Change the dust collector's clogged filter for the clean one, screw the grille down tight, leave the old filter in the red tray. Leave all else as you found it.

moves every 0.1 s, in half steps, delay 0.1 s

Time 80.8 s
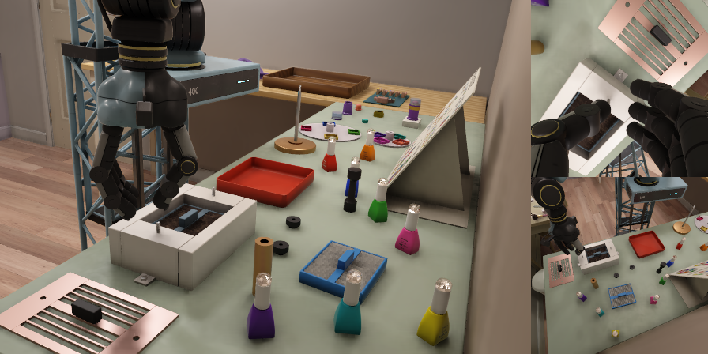C521 R465564406498600499400498494021t500477676i530521678m500521678r470521678e471413489

R549518597502566502500e546482552
R535532573502558502500
R523546545502544500500
R510558521502526500500
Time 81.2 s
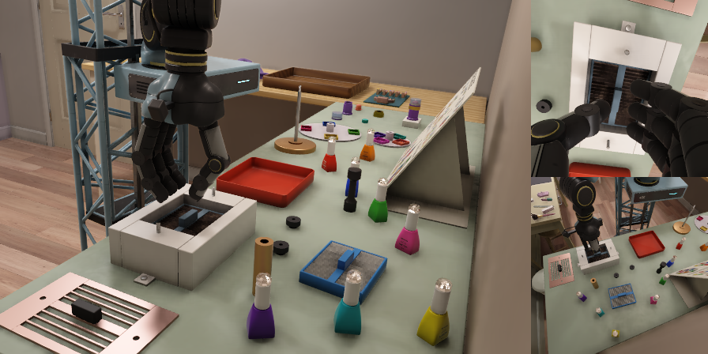C521 R473570422497600500407497536021t500477676i530521678m500521678r470521678e479412495

R502558504502512500500t500503500i500496500m500497500r500497500
R500544500t500505500i500494500m500495500r500495500
R500524500t500505500m500495500r500495500
Rt500505500i500494500m500495500r500495500
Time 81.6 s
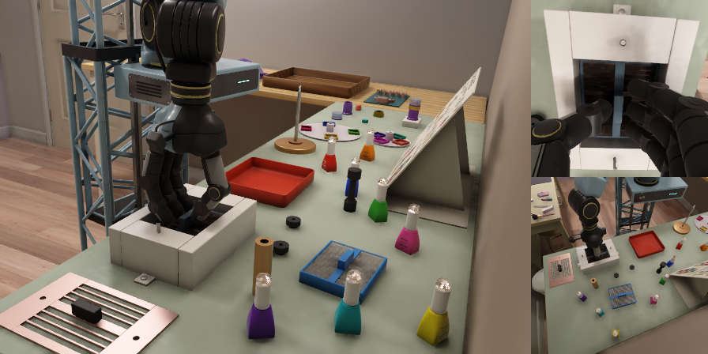C521 R473579422497600501409497541014t500480676i530516679m500517678r470517678e482416489

Rt500505500i500494500m500495500r500495500
Rt500500499i500494500m500495500r500495500
Rt500499500i500494500m500499500r500494500
Ri500495500r500494500
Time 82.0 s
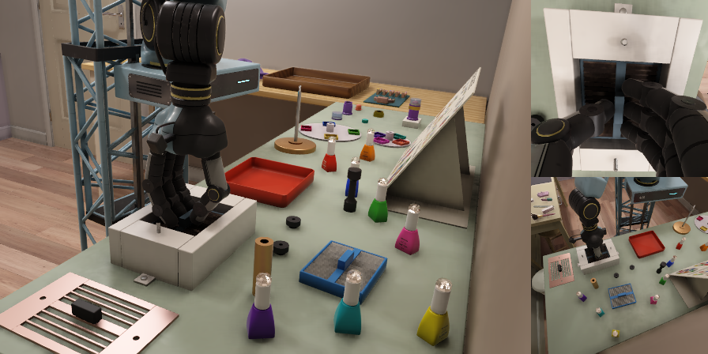C521 R473579422497600501409497541009t500481676i530510679m500514679r470512678e482416489

R498502500t500502499i500498499m500498499r500499499
R498502502t500510497i500496498m500494498r500497498
Rt500518493i500493496m500490496r500494496
Rt500521490i500491495m500488495r500492496
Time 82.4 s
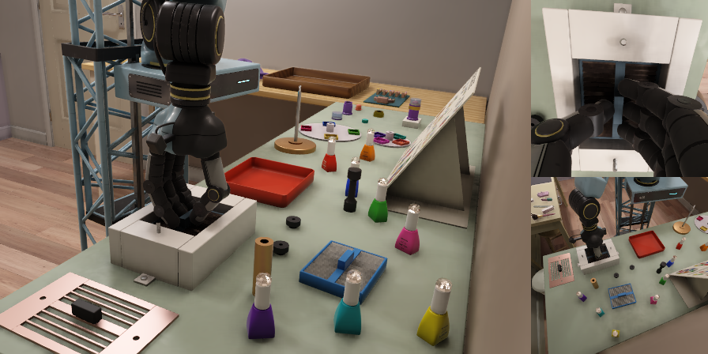C521 R473580422498600501409497541007t500483676i530505677m500513678r470507676e482416489

Rt500520491
Ri500496498m500487495
R496498502t500518492
R496496502m500486495
R498492502r500499500
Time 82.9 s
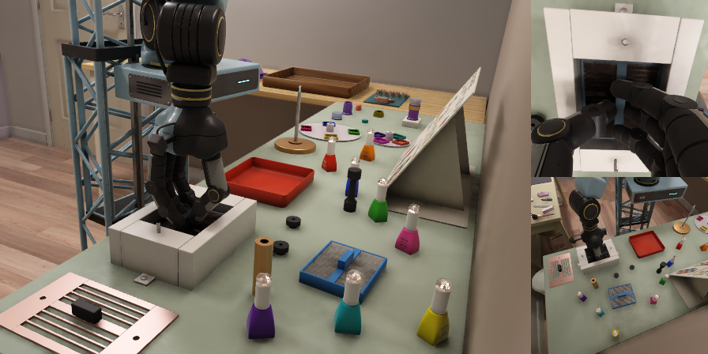C521 R473580422497600501409497541006t500485675i530498673m500514678r470501674e482416489

R500486500
R500482500m500485494
R500478500
R500474500m500482493r500499500
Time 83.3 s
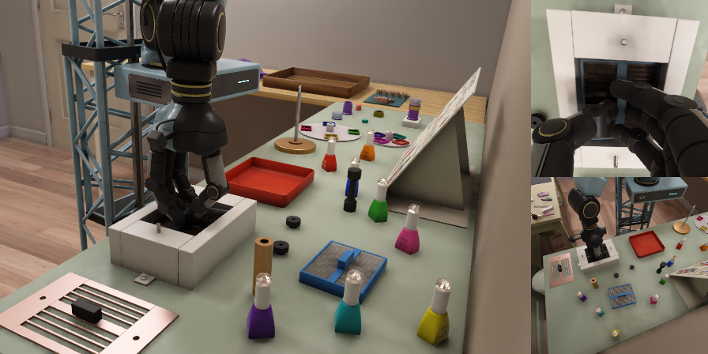C521 R473578422497600501409497541006t500486675i530498673m500516679r470501674e482415491

R500468500
R500458500
R500452500
R502450500
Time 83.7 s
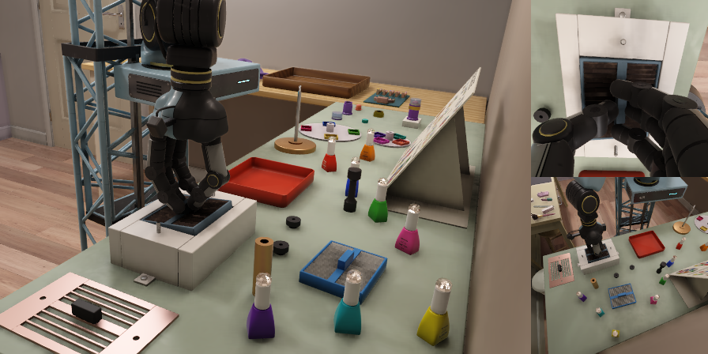C521 R473571422497600501409497541006t500487675i530498673m500516680r470500674e481412496

R502452500t500515493i500499501m500480492r500499500
R500462500
R500488500
hold
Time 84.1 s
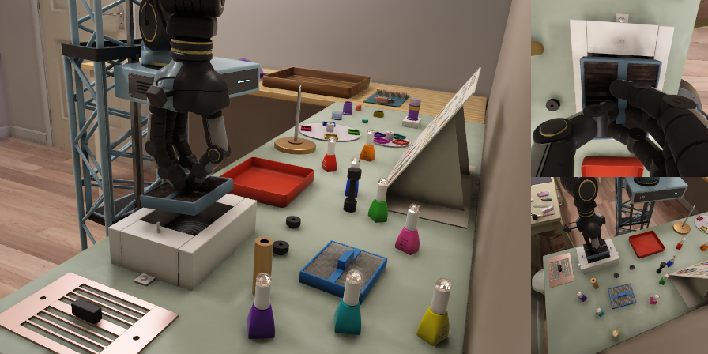C521 R474562422497600501409497541006t500487674i530497674m500516679r470500674e479409501

hold
hold
R505484513
R515470528
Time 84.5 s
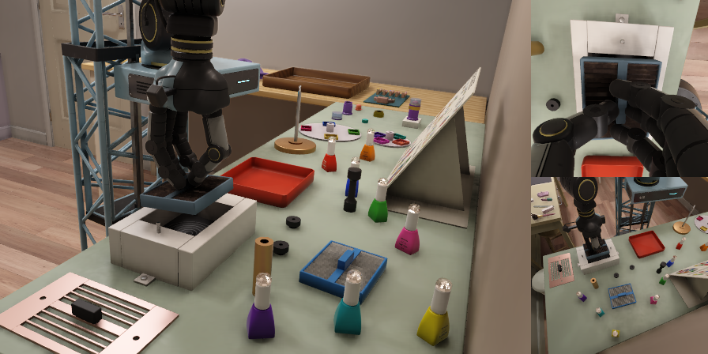C521 R474563422497600501409497541006t500487674i530497674m500516679r470499674e479408502

R529470558
R542482586i500499499m500479491
R550492601
R553496607
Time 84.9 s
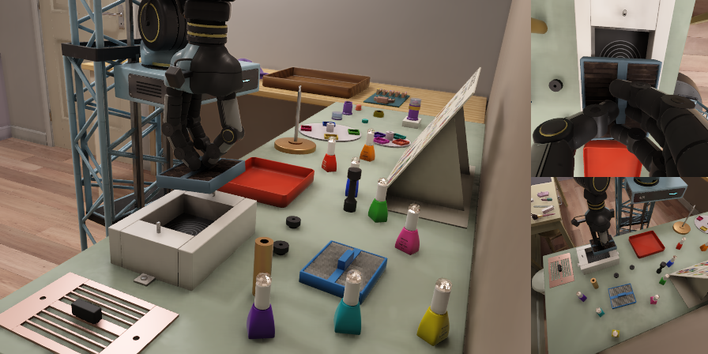C521 R481558436497600501409497541006t500487674i530497674m500516679r470499674e477402516

R553500607
R553500607
R553500607
R553500607
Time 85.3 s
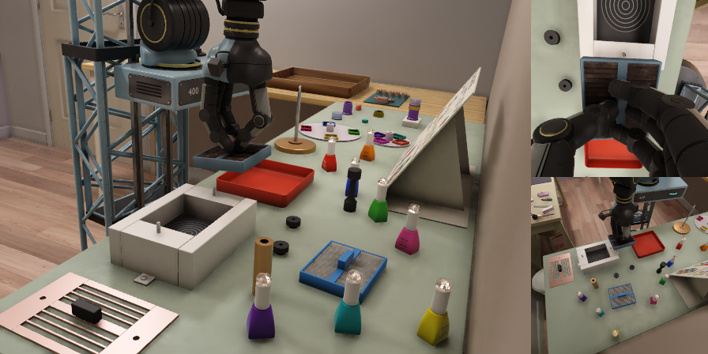C521 R492558460497600500409497541006t500487674i530496673m500516679r470499674e474397530

R553504607
R552510605
R547532594
R541556579e543512495
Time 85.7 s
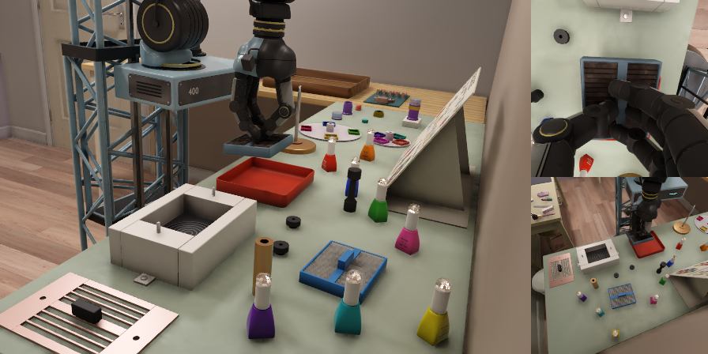C521 R504559482497600500409497541006t500487674i530496673m500516679r470499674e473395539

R528582550e575526467
R511594522e590540440
R503586504e574540435
R500564498t500511496m500483494r500499500e549534442
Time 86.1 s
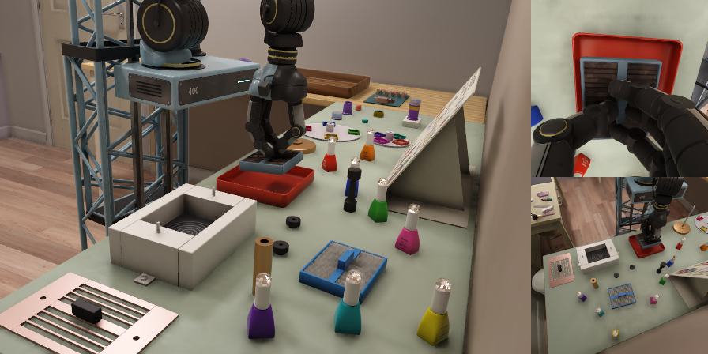C521 R509577492496600501409496541006t500487674i530496673m500516679r470499674e490402530

R498540498t500504499m500494498e527522457
R498524498t500499500m500501500r500501500e514514471
Ri500501500e504506486
Rt500500499i500502500m500501500r500502500
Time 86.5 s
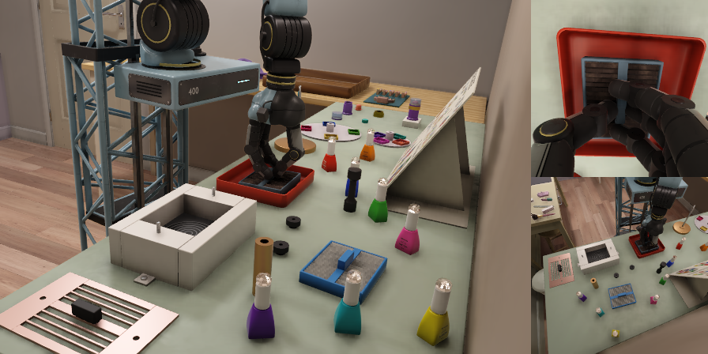C521 R508585492497600501409497541008t500485675i530496673m500517679r470499674e494406524

R500502500t500500499m500501500r500502500
Rt500498499i500504500m500503500r500504500
Rt500493500i500512502m500507500r500512502
Rt500488500i500521503m500510499r500518503
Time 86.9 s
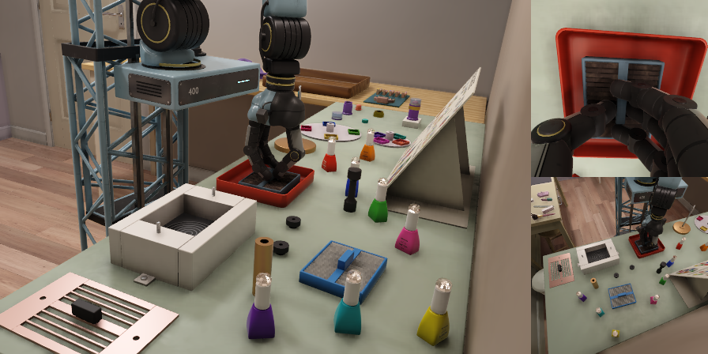C521 R508585492497600501409497541011t500484675i530499673m500518679r470502674e494406523

Rt500491501i500520504m500509499r500517504
Rt500493501i500514503m500505499r500512502
Rt500495501i500507502m500498500r500506501
R500500500m500496500r500503501
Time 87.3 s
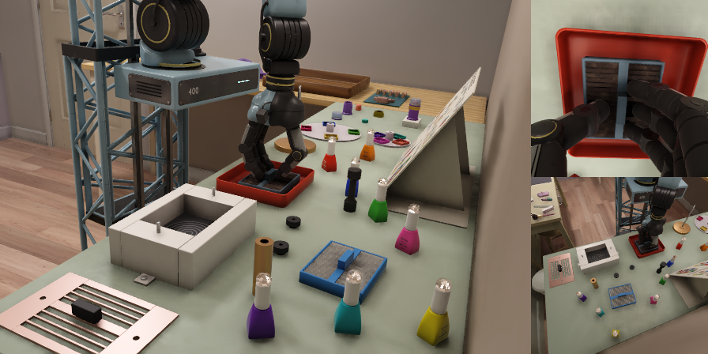C521 R508585492497600501409497541028t500475675i530520677m500527678r470520677e494406523

R500498500498500498500t500496501
R500496500498500496500t500497501
R498490500498500496500t500501500i500499500m500499500r500499500
R498472500t500505500m500497500
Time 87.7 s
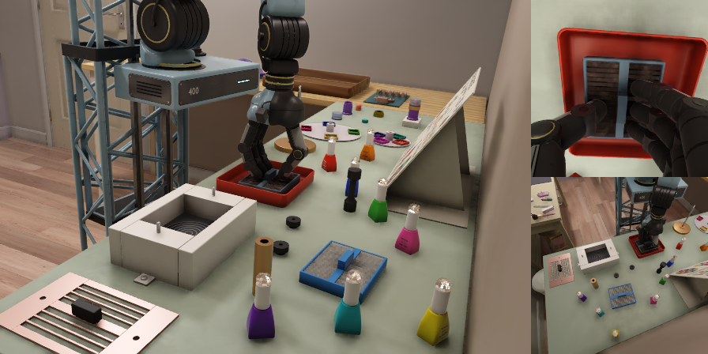C521 R508584492499600500409499541028t500472676i530522678m500523678r470522678e492405523

R500450496500502500500
R506426485t500501500m500499500r500499500
R513418463500502502500t500505498i500497499m500498499r500496499
R523434430500504502500t500502500i500500501m500499500r500499500
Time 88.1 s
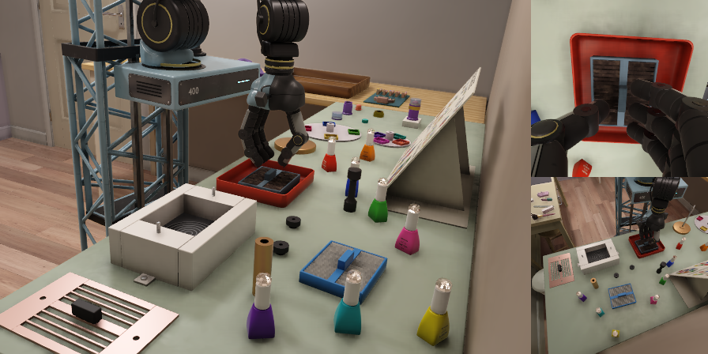C521 R509572489500600500409500542022t500475676i530521678m500521678r470521678e482398535

R532458401t500505499i500499500m500498500r500498500
R538482386502504502500t500508498i500497499m500496499r500497499e532520453
R538494384t500499500i500501500m500500501r500501500e543528443
R536498386500504500500t500497501
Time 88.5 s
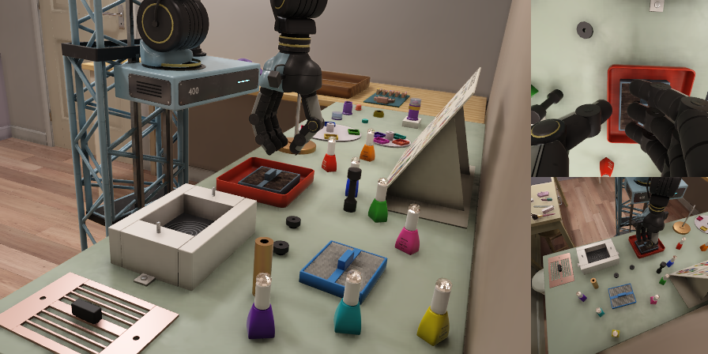C521 R516564469499600501410498544014t500481674i530519677m500518677r470518677e487402527

R538498386i500502501m500502501
R538500386498504500500m500501500
R538500386
R538500386498502500500
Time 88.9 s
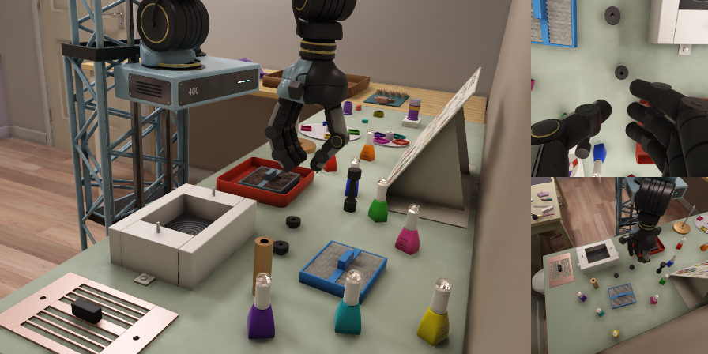C521 R524564444498600501412498547019t500478676i530521678m500520678r470520678e498410514

R538502386498504500500
R538510388
R535522395500504500500
R529546413e529562429
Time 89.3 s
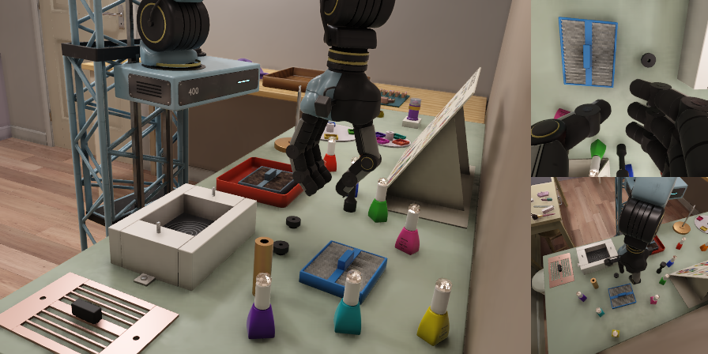C521 R533565419498600501413497548019t500477676i530521678m500520678r470520678e507423500

R520564436
R510564467498502498500
R505548491
R502524500
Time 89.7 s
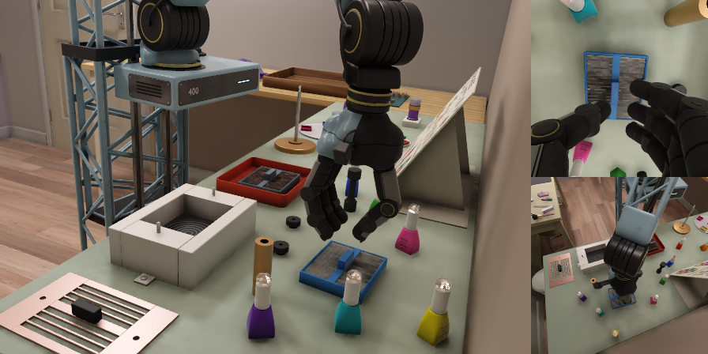C521 R536578408497600502413497550019t500477676i530521678m500520678r470520678e511433489

hold
hold
hold
R504516498
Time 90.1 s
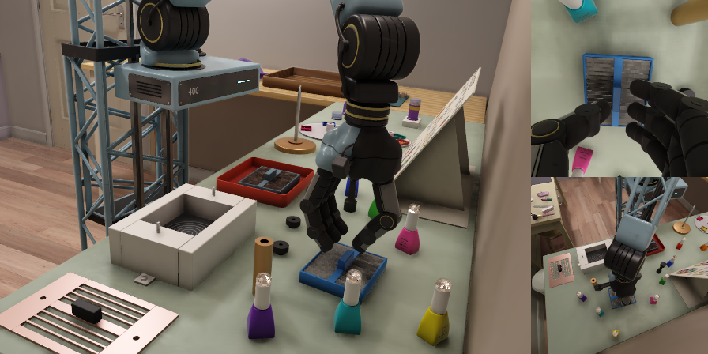C521 R536579408498600501413498550019t500477676i530521678m500520678r470520678e511433489

R507530495t500501500i500498500m500498500r500499500
R505534495t500504500i500495500m500495500r500496500
R500526498498502500500i500495500m500495500
R500514502t500504500i500495500m500495500r500496500
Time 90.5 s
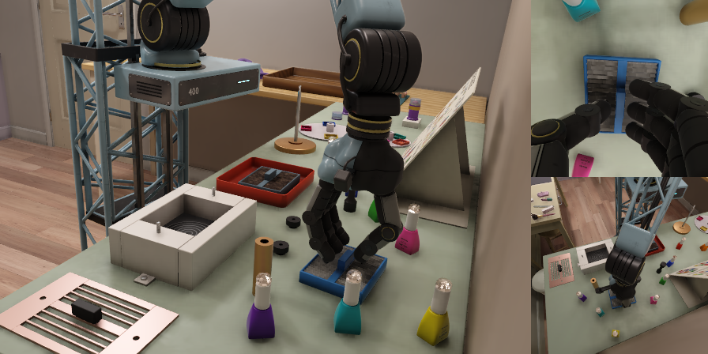C521 R537585407498600501414498550015t500479676i530518678m500518678r470518678e513437487

Rt500504500i500495500m500498500r500496500
R500500500t500504500i500495500m500501500r500496500
Rt500499500i500495500m500501500r500496500
Rt500499500i500494500r500496500
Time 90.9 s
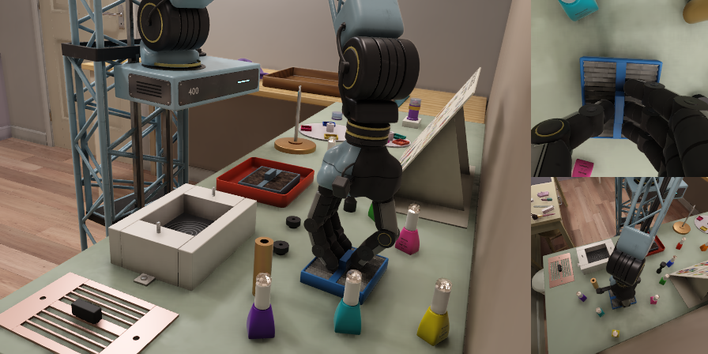C521 R537586407498600501414498551010t500483676i530512678m500516678r470514678e513437487

R500502500r500496500
R502502498r500496500
Rm500499500r500499500
Rt500505498i500497498m500496498r500499499
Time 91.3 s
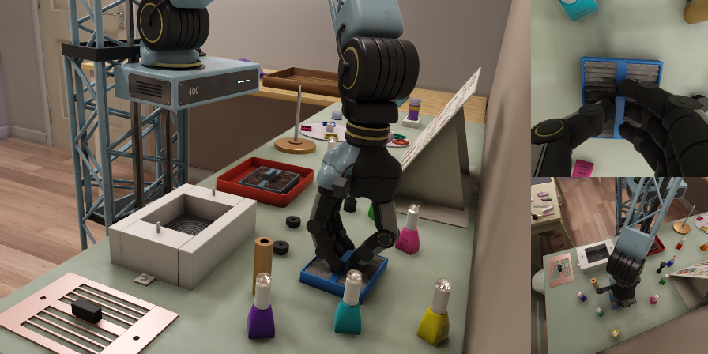C521 R537586407498600500414498551011t500482675i530508678m500516678r470509678e514438487

Rt500511496i500494497m500493498r500496498
R500502500t500515494i500492496m500491497r500494497
Rt500513495
R498498502m500490497
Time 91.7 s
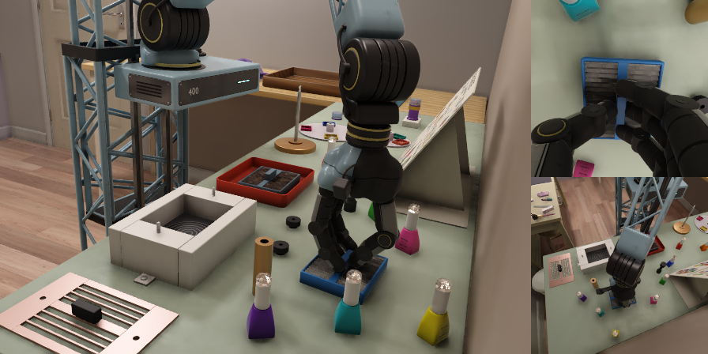C521 R538586407498600501414498551007t500486674i530501675m500516678r470504675e514438487

R498492502i500498500
R498476502m500489496r500499500
R500456500m500488496
R500430500
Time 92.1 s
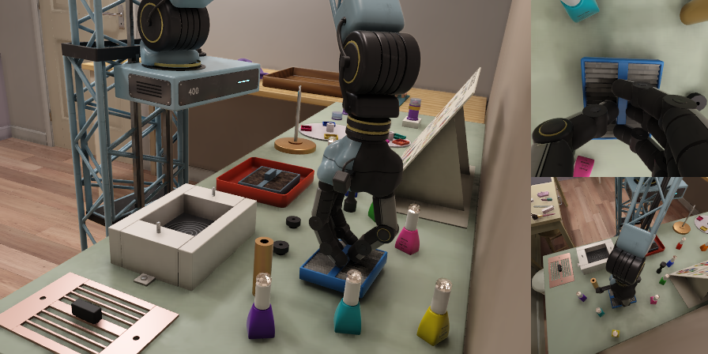C521 R537581407498600501414498551007t500487674i530500675m500517679r470503675e512435489

R496410502
R477404507500498500500
R454414513t500510496i500499499m500487495r500499500
R427440517502496500500
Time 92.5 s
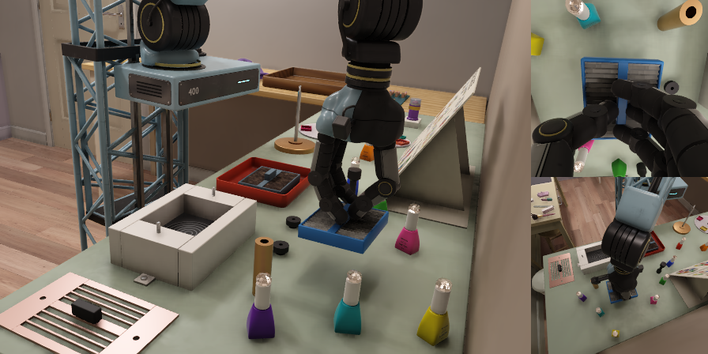C521 R532562408498600500413499550006t500487674i530499675m500517679r470503675e505424497

R404464525502496502500
R392484525502496502500e440458515
R390494527502494500500
R390500527500494500500
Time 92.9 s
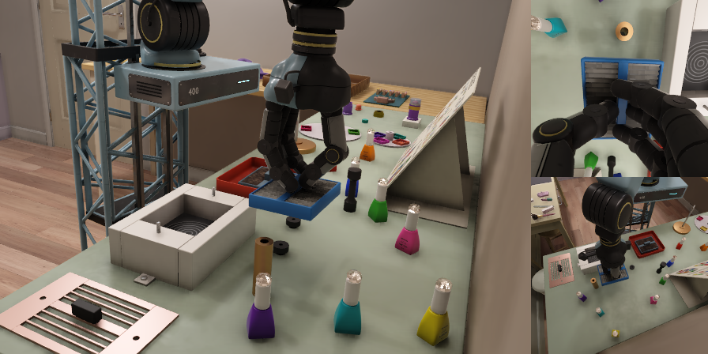C521 R511558414498600501412498547006t500487674i530499674m500517679r470502675e493414500

R390500527500496502500
R392500529500496502500
R392504527502494500500
R400516526502494500500
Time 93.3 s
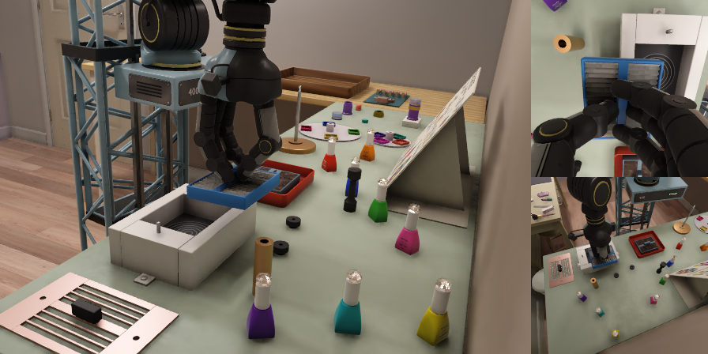C521 R487558420498600500410498543006t500487674i530499674m500517679r470502675e482409503

R413526522
R444536513500498502500
R473536507
R494524501
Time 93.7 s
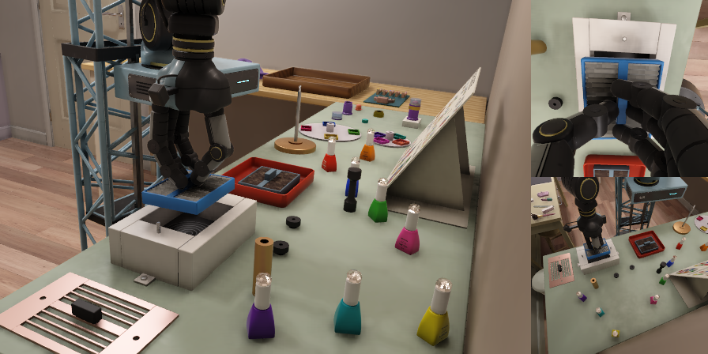C521 R474565423498600500409498541006t500487674i530499674m500517679r470502675e477409500

Ri500499500m500486495
R500498500
hold
R500500500
R500506498494502497500
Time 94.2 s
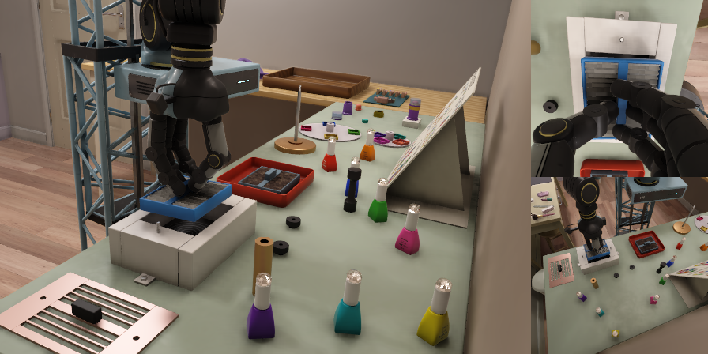C521 R474566423498600500409498541006t500487674i530498674m500517679r470502675e478409499

R500510498489502495500
R500510498491502495500
R500510500
R500510502
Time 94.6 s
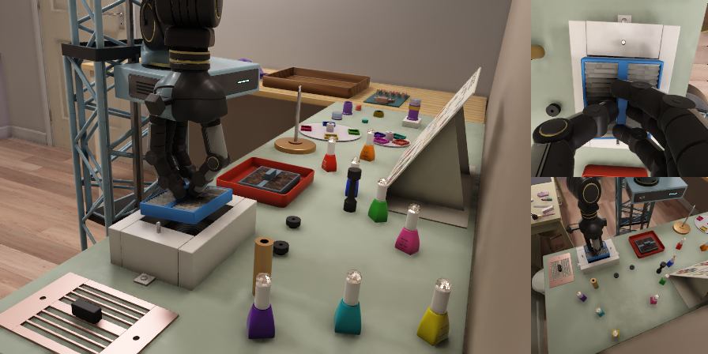C521 R474568422501600495410503543006t500487674i530498674m500517679r470502675e476409499

R500506502
R498504504
R497504506
R500506504
